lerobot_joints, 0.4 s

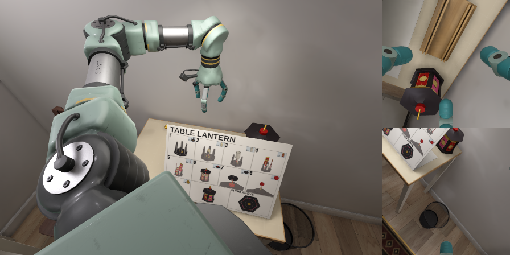R joints 17 61 17 128 -97 96 -142, 380 -261 418, 34 78 -52, 92 -39 2, 142, tips 0 -82 147, 71 41 147, -71 41 147. L joints 106 71 -107 99 -117 105 90, 449 448 288, 0 -2 -100, -10 99 -2, 83, tips 0 50 147, 43 -25 146, -43 -25 146. Torso joints 478. Base. Head 52 47. Camera 74 63 713, 41 54 -73, 79 -61 0
{"right_j1.pos": 16.7, "right_j2.pos": 61.2, "right_j3.pos": 17.1, "right_j4.pos": 127.9, "right_j5.pos": -96.9, "right_j6.pos": 96.3, "right_j7.pos": -141.9, "right_grip.pos": 100, "right_thumb_x.pos": 0.0, "right_thumb_y.pos": -81.8, "right_thumb_z.pos": 146.7, "right_index_x.pos": 70.7, "right_index_y.pos": 40.8, "right_index_z.pos": 146.7, "right_middle_x.pos": -70.7, "right_middle_y.pos": 40.8, "right_middle_z.pos": 146.7, "left_j1.pos": 106.3, "left_j2.pos": 70.8, "left_j3.pos": -107.3, "left_j4.pos": 98.8, "left_j5.pos": -117.1, "left_j6.pos": 104.7, "left_j7.pos": 89.6, "left_grip.pos": 59, "left_thumb_x.pos": 0.0, "left_thumb_y.pos": 50.0, "left_thumb_z.pos": 146.7, "left_index_x.pos": 43.0, "left_index_y.pos": -24.9, "left_index_z.pos": 146.4, "left_middle_x.pos": -42.7, "left_middle_y.pos": -25.0, "left_middle_z.pos": 146.3, "t1.pos": 478.1, "forward.pos": 0.0, "left.pos": 0.0, "turn_left.pos": 0.0, "pan.pos": 52.3, "tilt.pos": 47.1}

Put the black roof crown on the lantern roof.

{"right_j1.pos": 16.8, "right_j2.pos": 61.2, "right_j3.pos": 16.9, "right_j4.pos": 127.8, "right_j5.pos": -97.0, "right_j6.pos": 96.3, "right_j7.pos": -141.9, "right_grip.pos": 100, "right_thumb_x.pos": 0.0, "right_thumb_y.pos": -81.8, "right_thumb_z.pos": 146.7, "right_index_x.pos": 70.7, "right_index_y.pos": 40.8, "right_index_z.pos": 146.8, "right_middle_x.pos": -70.7, "right_middle_y.pos": 40.8, "right_middle_z.pos": 146.8, "left_j1.pos": 113.2, "left_j2.pos": 90.3, "left_j3.pos": -106.4, "left_j4.pos": 113.6, "left_j5.pos": -126.2, "left_j6.pos": 117.9, "left_j7.pos": 77.2, "left_grip.pos": 59, "left_thumb_x.pos": 0.0, "left_thumb_y.pos": 50.2, "left_thumb_z.pos": 146.7, "left_index_x.pos": 43.2, "left_index_y.pos": -24.9, "left_index_z.pos": 146.1, "left_middle_x.pos": -42.9, "left_middle_y.pos": -25.2, "left_middle_z.pos": 146.3, "t1.pos": 478.1, "forward.pos": -0.1, "left.pos": 0.1, "turn_left.pos": 0.0, "pan.pos": 52.3, "tilt.pos": 47.0}
